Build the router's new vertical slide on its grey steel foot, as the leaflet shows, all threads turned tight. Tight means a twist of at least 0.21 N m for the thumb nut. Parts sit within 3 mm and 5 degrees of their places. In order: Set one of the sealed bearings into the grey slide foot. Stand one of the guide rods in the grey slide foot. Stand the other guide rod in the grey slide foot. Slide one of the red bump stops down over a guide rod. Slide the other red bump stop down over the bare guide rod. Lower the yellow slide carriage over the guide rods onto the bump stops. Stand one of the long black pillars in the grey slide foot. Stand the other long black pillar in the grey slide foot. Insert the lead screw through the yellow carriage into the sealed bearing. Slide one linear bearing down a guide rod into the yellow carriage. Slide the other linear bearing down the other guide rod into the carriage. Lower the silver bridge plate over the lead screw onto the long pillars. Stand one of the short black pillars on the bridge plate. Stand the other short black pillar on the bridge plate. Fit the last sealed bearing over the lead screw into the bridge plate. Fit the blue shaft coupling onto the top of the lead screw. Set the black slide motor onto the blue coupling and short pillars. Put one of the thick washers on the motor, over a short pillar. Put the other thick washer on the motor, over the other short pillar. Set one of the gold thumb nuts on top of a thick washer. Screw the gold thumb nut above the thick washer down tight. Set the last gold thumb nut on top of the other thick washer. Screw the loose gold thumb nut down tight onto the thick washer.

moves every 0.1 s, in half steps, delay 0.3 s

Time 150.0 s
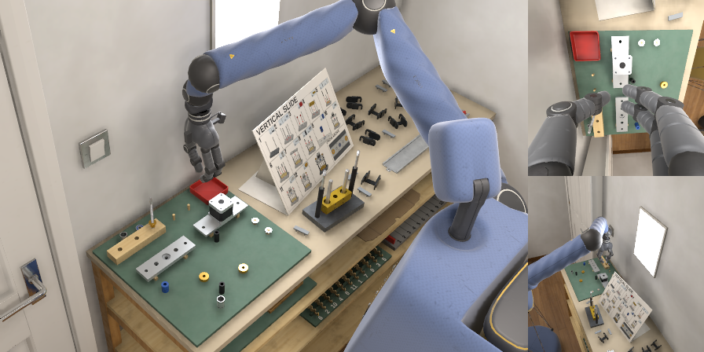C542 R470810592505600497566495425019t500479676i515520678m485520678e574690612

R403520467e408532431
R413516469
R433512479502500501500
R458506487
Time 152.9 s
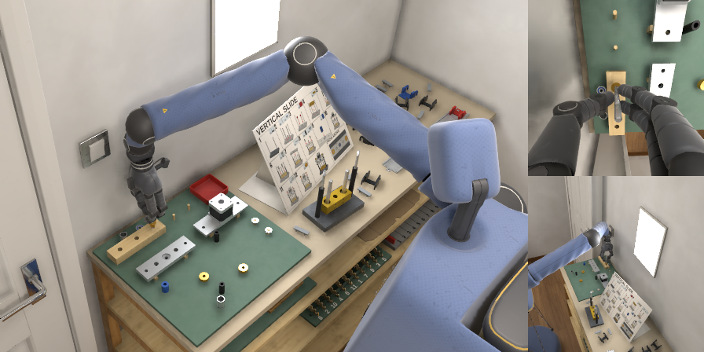C542 R435841581504600500567497426003t500487677i515512678m485512678e537716593

Rt500507496i500494496m500496497
Rt500509496i500491496m500495497
hold
Rm500497499
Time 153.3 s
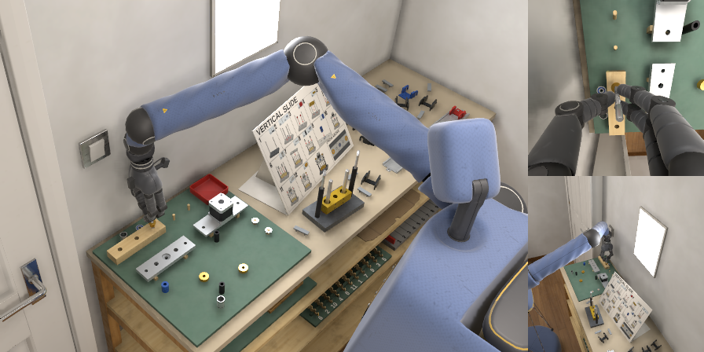C542 R435841581504600500567497426000t500489676i515511679m485509678e537716593

hold
Ri500490496
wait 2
R501476498e496490491
R501452498e500474485
R503428497
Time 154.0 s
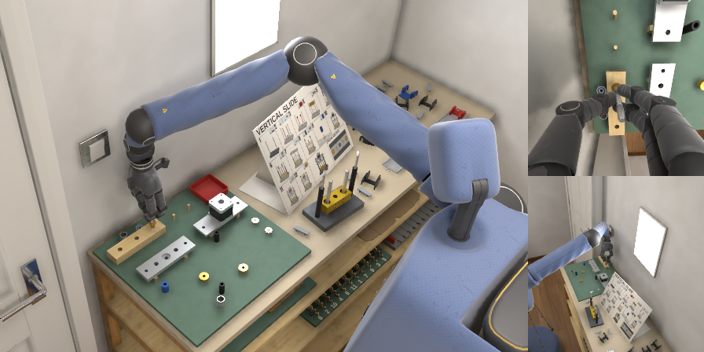C542 R435841581504600500567497426000t500491676i515511678m485505676e537716593

R509418496
R528410503
R549412511501498498500
R570426516501494496500
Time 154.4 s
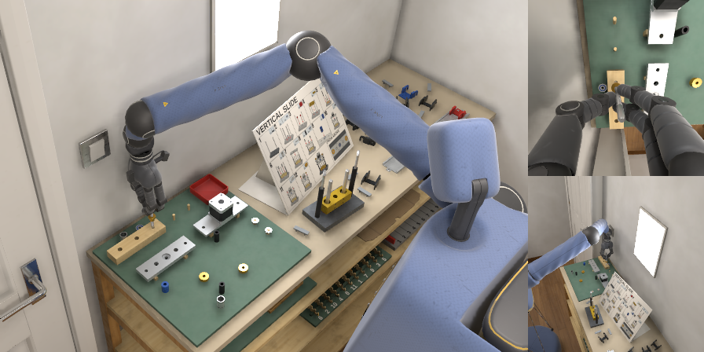C542 R435832581503600500567497426000t500491676i515511678m485505676e538710591

R588444519499494496500e565450535
R598462521499494496500e575458544
R604474523499492496500e577468547
R604482523501492496500e577476547
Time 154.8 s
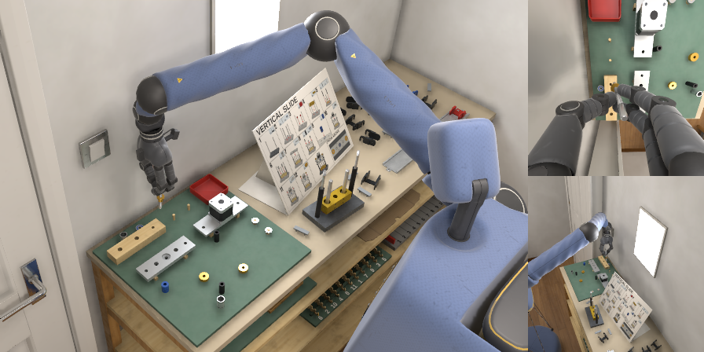C542 R445815583504600500569498427000t500491676i515511678m485505676e549697595

R604482523501492496500e577476545
R604482521499492496500e580478541
R604484521499492496500e581482539
R606484523499494496500e582482536
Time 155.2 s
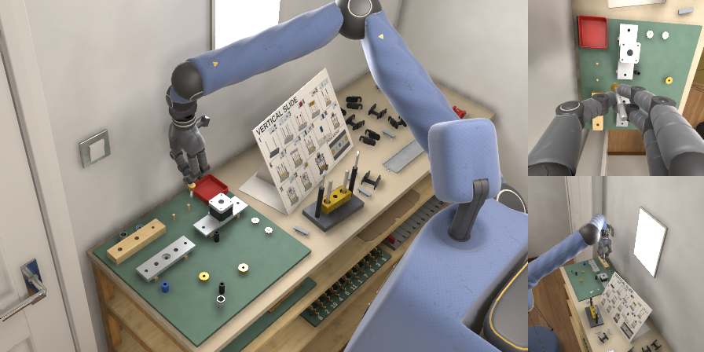C542 R466808589505600501572497431000t500491676i515511678m485505676e567688605

R606484523499494496500
R604484523499492496500
R604484523501492496500
R604484523501492496500e585486522
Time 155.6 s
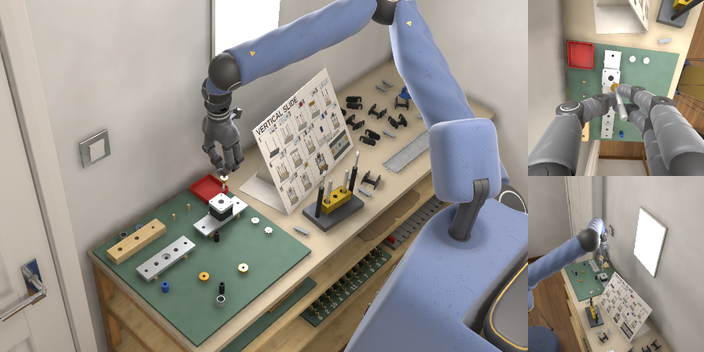C542 R489805594507600501576495435000t500491676i515511678m485505676e586683614

R604484523500492494500e586488520
R604486523500494494500e588494519
R604488523499494496500e593498518
R606490523499492496500e594502518
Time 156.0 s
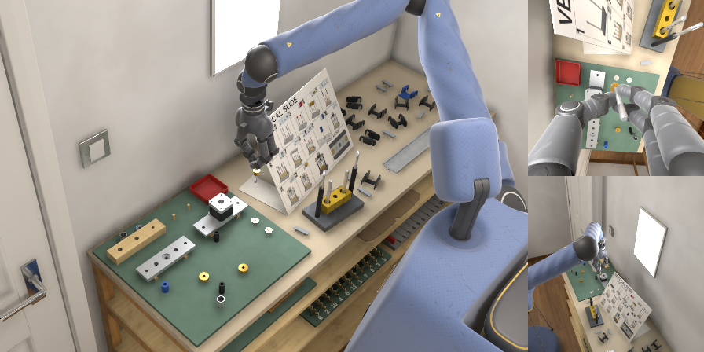C542 R512802599508600501580494440000t500491676i515511678m485505676e607680621

R606490523501492496500e595504516
R604494523501492496500e594508512
R604498523501494496500e595512510
R602506522499494496500e592520511
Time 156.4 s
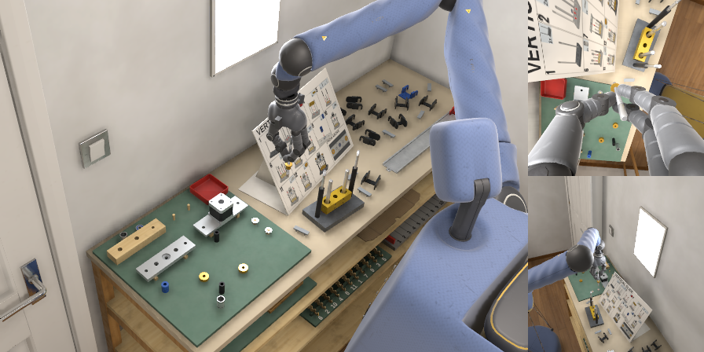C542 R534800605510599501583492444000t500491676i515511678m485505676e628678624

R600520522499494496500
R584546520501494496500
R562570514501494496500
R533584507e505546528
